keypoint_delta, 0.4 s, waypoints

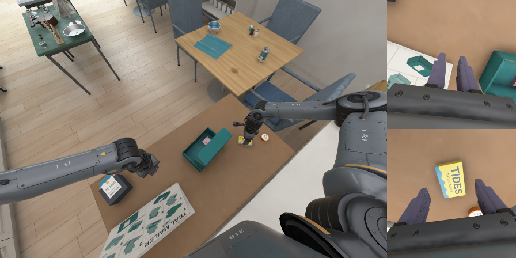R 343 793 306, 13 99 -3, 21 0 98, 80. L -203 677 91, 0 100 0, 67 0 74, 23. Base. Camera 868, 0 91 42, 100 0 0

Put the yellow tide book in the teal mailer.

R499559499499500500501500500 L500500500 B500500500
